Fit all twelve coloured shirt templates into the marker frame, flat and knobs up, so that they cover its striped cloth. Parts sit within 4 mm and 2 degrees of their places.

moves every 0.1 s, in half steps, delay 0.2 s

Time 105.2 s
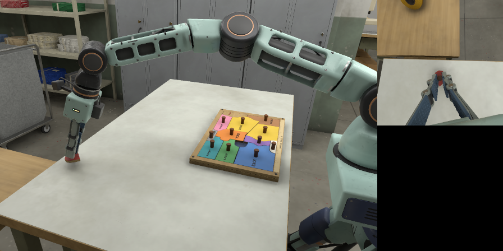C526 R417604425466594501503500600013e528527435

R600470524499482498500e582428573
R614486526498480496500
R622496529498478496500
R624500528497478499500
R624502528497478499500e603460555
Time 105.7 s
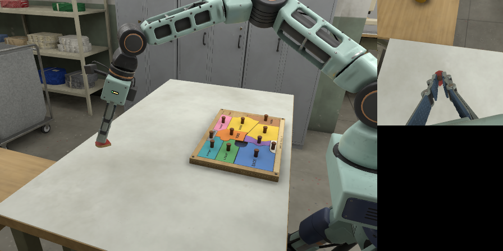C526 R443597431465594496487499599013e550508452

R624500528498478496500e603470551
R621500527498478496500e604476543
R621500527499478498500e607482538
R624502528499478498500e611488534
R622500529498478496500e613494529
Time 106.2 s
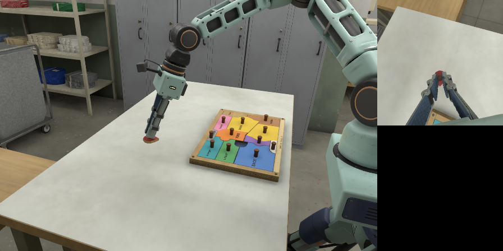C526 R477597439467594489467499595013e579498464

R624500528498478496500e616502525
R624500528499478498500e621510521
R622502529499478498500e625518515
R621502527499478498500e621524508
R620502528497478499500e623530500
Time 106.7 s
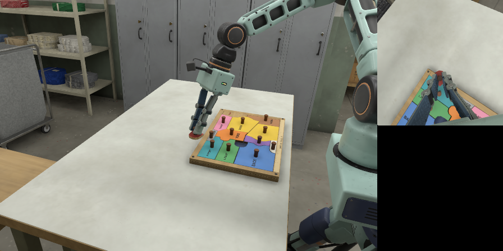C526 R507597446469594484451499587013e605498469

R617504527497480499500e618534494
R598514524499482498500e595536493
R575524517499486498500e567532494
R546530510499492498500e537524499
R522530506499496498500
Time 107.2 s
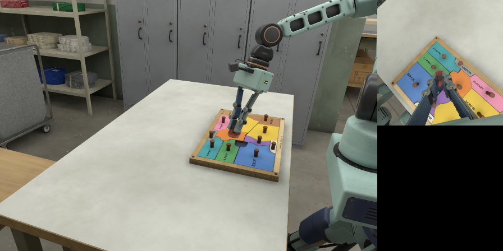C526 R538600453473594478436500577013e640507468

R508526503
R501518502
R500508500
hold
R500500500
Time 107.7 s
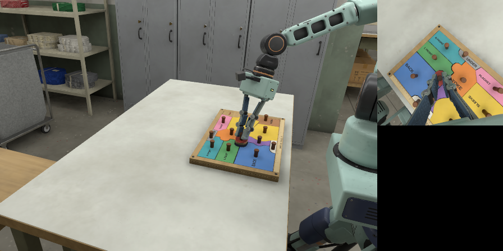C526 R541606453474594477434501575013e641509469

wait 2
R501502502
hold
R501506502
R500512500
R500514500
R500512500
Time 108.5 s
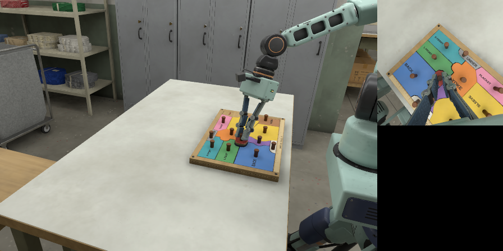C526 R541607454474594477434501575013e641510469

R500506500
R500502500502500499519
hold
hold
hold
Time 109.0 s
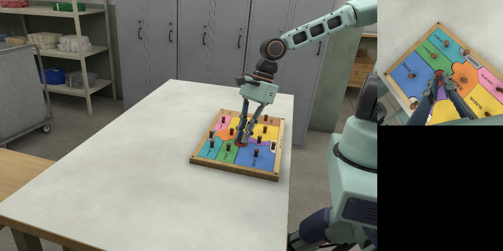C526 R541609454475594478434500575020e640510470

R500498500
R500478500
R500454500
R500426500e521486478
R502406499e523480472
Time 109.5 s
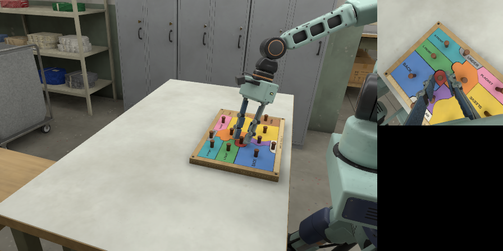C526 R541607454475594478434500575032e640509469

R505398498504500494500e511464467
R509406491510500489500
R518438486515500480500
R525466482521500473500
R525488482521498473500
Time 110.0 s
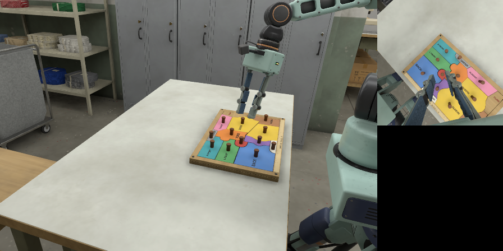C526 R543582453480597484434499576032e642497458

R521498484519498479500
R516500491513500485500
R507498495507500490500
R504500498
hold
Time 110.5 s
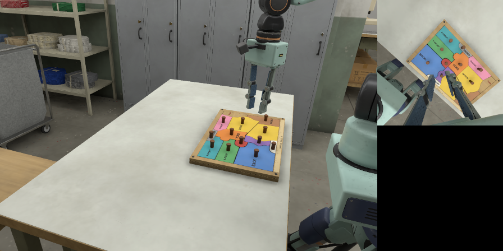C526 R548579449499600500434499575032e633486450

hold
hold
hold
hold
hold
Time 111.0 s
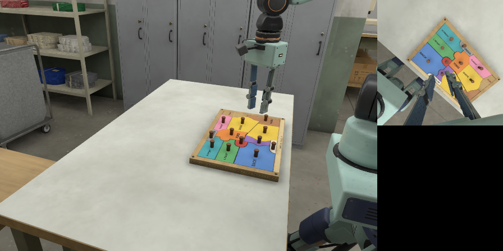C526 R548579449500600500434500575032e633486450

hold
hold
hold
hold
hold
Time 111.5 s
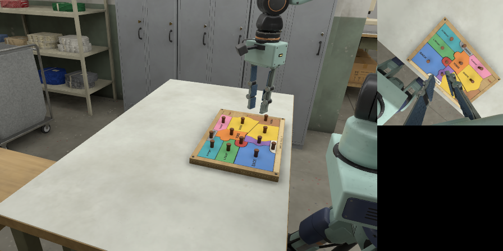C526 R548579449500600500434500575032e633486450

done
